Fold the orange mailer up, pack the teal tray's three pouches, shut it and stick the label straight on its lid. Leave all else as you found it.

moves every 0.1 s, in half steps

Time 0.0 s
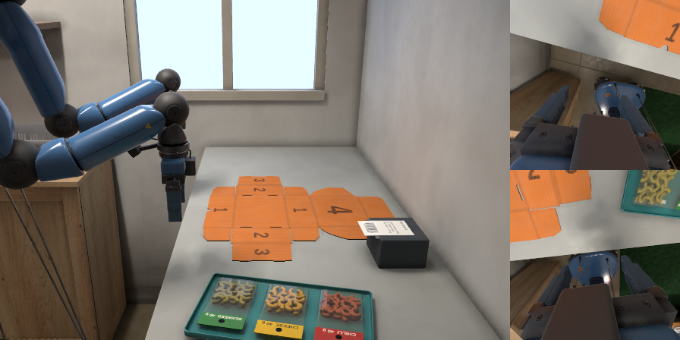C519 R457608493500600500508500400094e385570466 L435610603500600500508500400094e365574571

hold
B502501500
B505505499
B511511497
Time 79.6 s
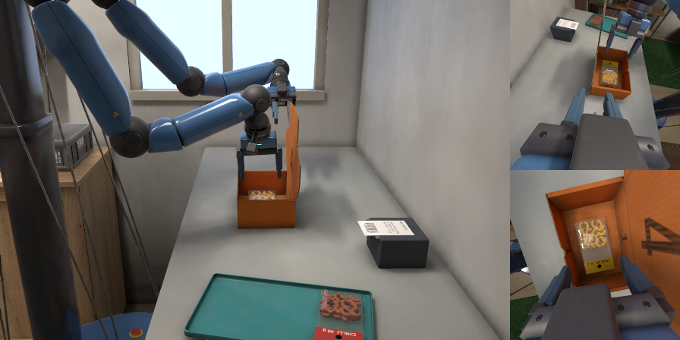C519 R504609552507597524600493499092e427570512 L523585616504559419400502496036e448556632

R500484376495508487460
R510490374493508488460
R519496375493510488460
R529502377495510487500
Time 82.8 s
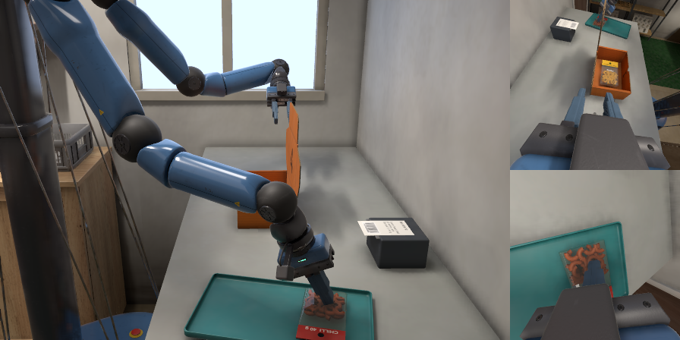C519 R535633445544590501588457479000e440562479 L523585616504559420400502496036e448556632

R409508521500500520500
R418506517501500517500
R436506514502500514500
R460496508502500510540
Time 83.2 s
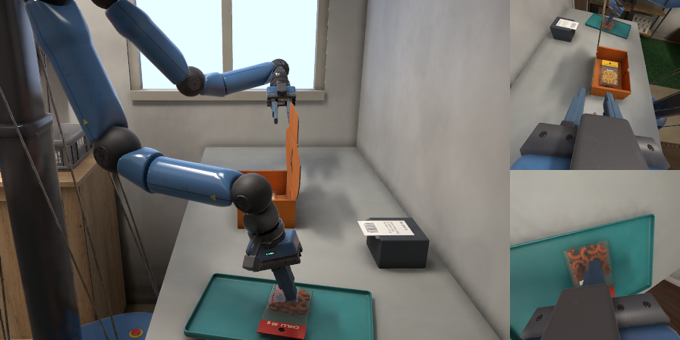C519 R518633449533594501592468480000e428569484 L523585617504559420400502496036e448556632

R483474501502500506540
R494450490510498509540
R490434476526496520540
R485428463538494529540
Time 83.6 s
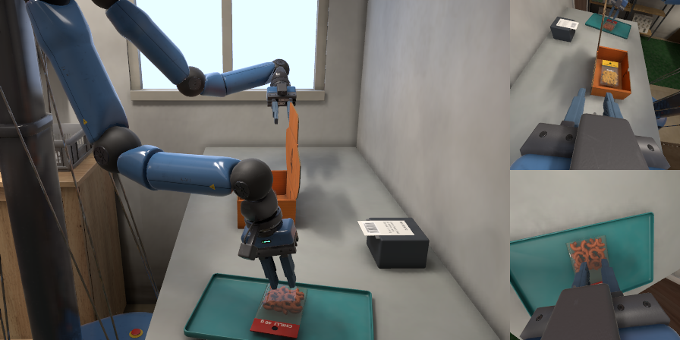C519 R515624447525596510595478478032e431567480 L523585617504559420400502496036e448556632

R482424458544492532540
R486438467534494525540
R494468485518498512533
R497492499
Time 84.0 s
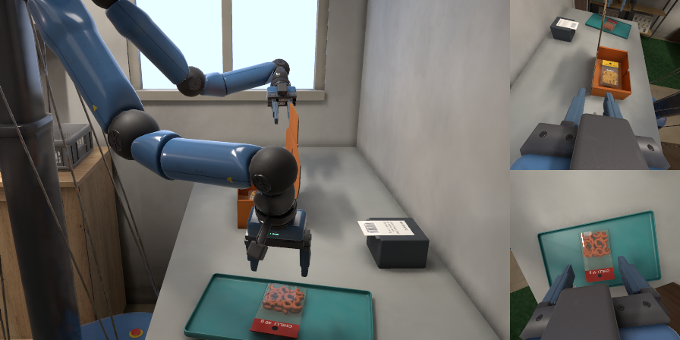C519 R513612440507594534598500479090e443555467 L524585616504559420400502496036e448556632

hold
hold
hold
R507542521
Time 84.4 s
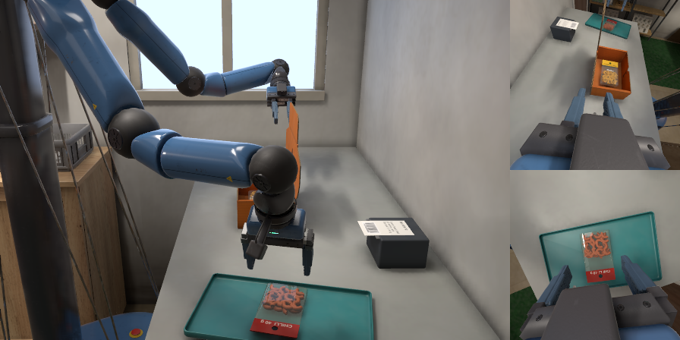C519 R512612440507594534598500479094e443555467 L523585617504559420400502496036e448556632

R514582544500502500500
R516592550500504500500
R514580544
R508564529497502499500
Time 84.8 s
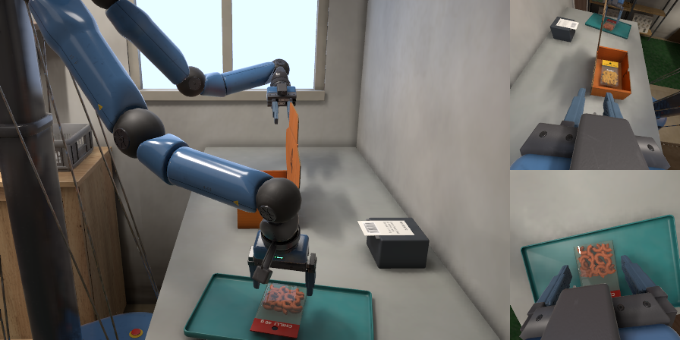C519 R516630450508594534597500478094e445556470 L524585616504559420400502496036e448556632

R504546514497502499481
R501524502
hold
R500500500
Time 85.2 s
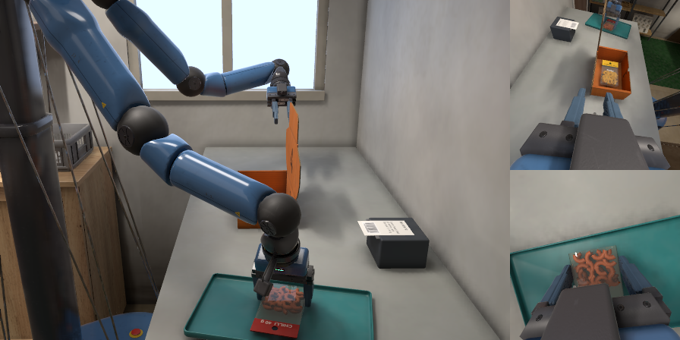C519 R516637451508594533597500477084e446555471 L523585616504559420400502496036e448556632

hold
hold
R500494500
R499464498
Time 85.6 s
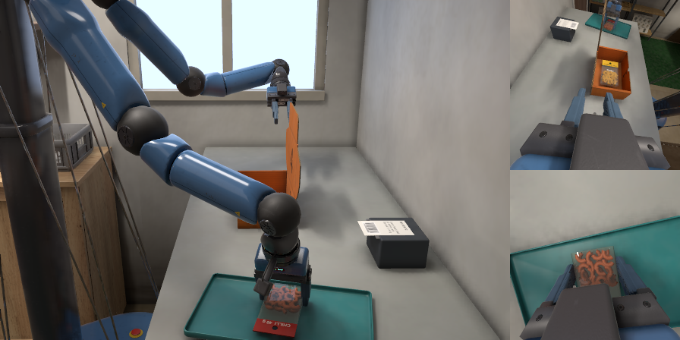C519 R516636452508594533597500477076e446555471 L523585616504559420400502496036e448556632

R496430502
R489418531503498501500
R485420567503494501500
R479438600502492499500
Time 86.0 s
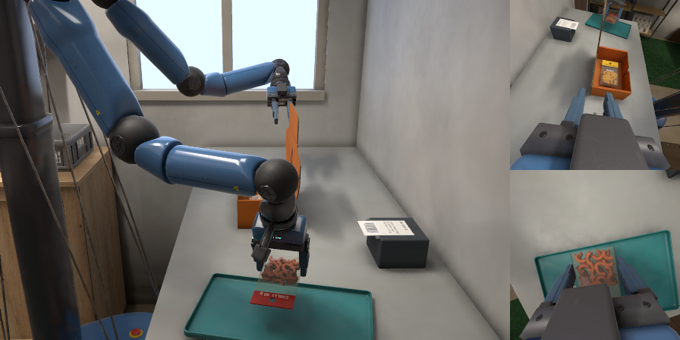C519 R514620458508594534598500478077e440562477 L523585616504559420400502496036e448556632

R476458619502492499497
R475468626503492501500
R475468626503492501500
R473468626503492501500
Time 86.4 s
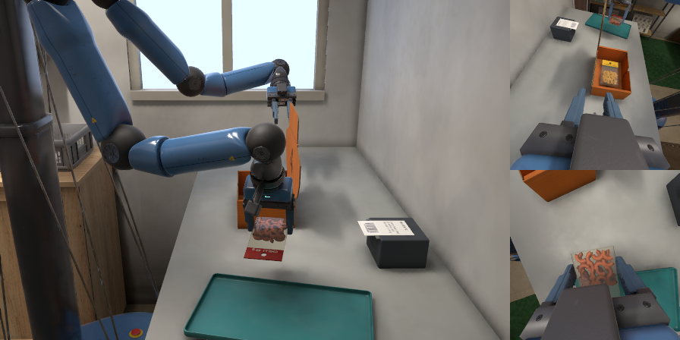C519 R509612485506594534599499484076e430569489 L523585617504559420400502496036e448556632

R474468628504492500500
R475468627504492500500
R475468627503490501500
R478474629503490501500
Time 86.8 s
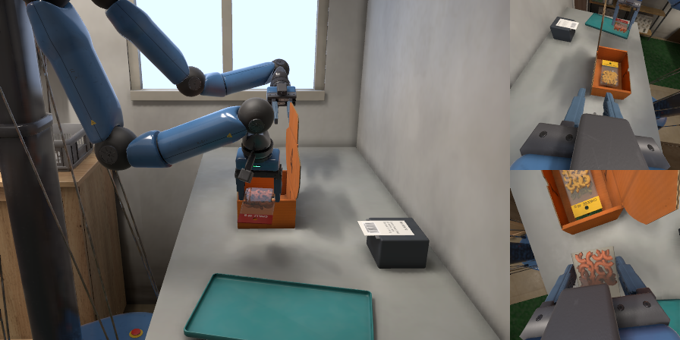C519 R503605512504593536600500490075e424572498 L523585616504559420400502496036e448556632

R481478625504492500500
R489488578
R496496528
hold
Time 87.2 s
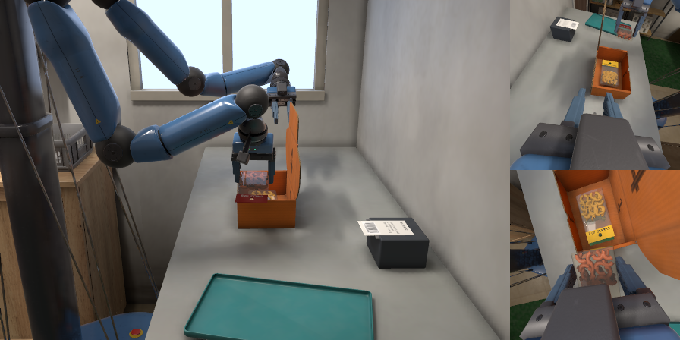C519 R500602529502593537600500494075e423572503 L523585617504559420400502496036e448556632

hold
R504502531498498501500 L504502494499500503500
R509502563496496500500 L508506492
R510502576496496500500 L507504497499502503500
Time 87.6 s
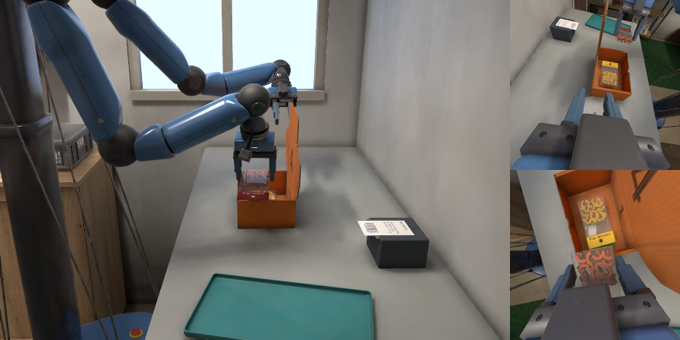C519 R501603536502593536600500495075e425572505 L524585615503559419400501496036e449555632

R509504574496496500500
R510504572496494500500
R510502570496494500500
R510500572497496499500
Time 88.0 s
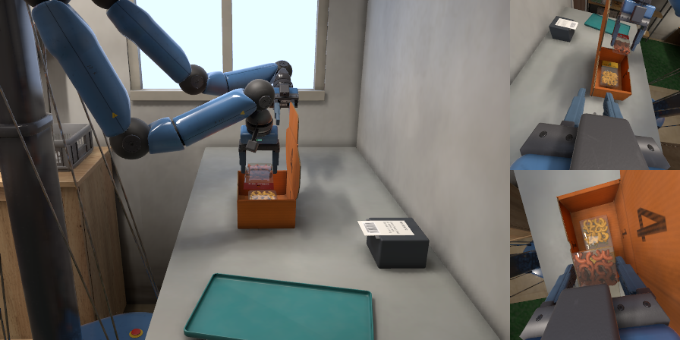C519 R504604552500595533600500499075e430569511 L525586615502559419400500497036e450554632

R510502572497496499500
R510506572496496500500
R509514568496496500500
R506540545496496500500
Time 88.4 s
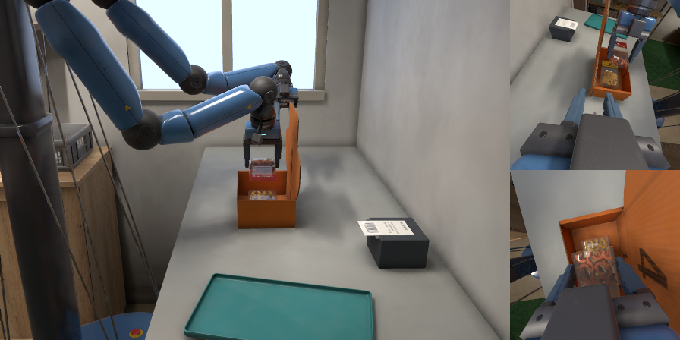C519 R506605568499596529600500502075e435566519 L525586615502559419400500497036e450554632

R503566523494498500500
R500580506493500499500
R500580500495500498500
R498566496
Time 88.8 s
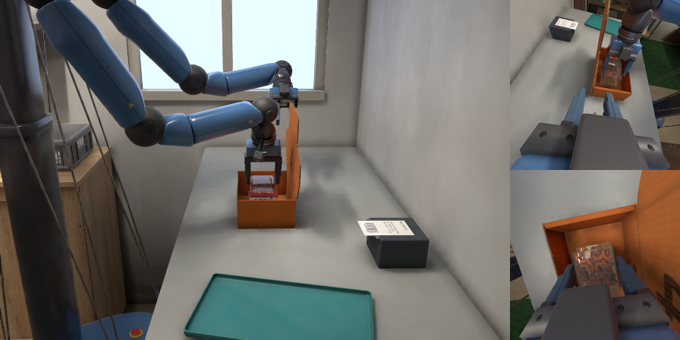C519 R506622571499597525600500503075e435565521 L525586615502559419400500497036e450554632

R499546498500500500516
R500524500
hold
hold
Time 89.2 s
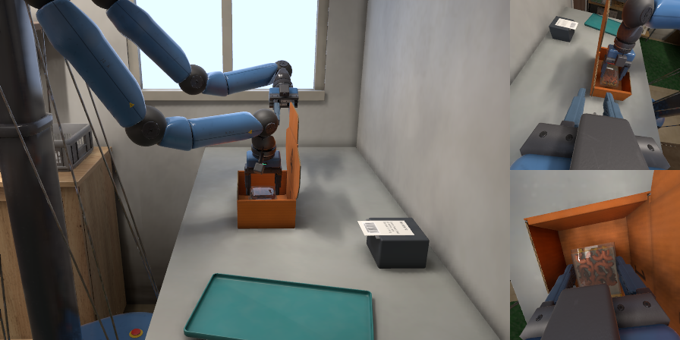C519 R506628571499597525600500503078e436565521 L525586615502559419400500497036e450554632

hold
hold
R497492499
R497458499502500499500
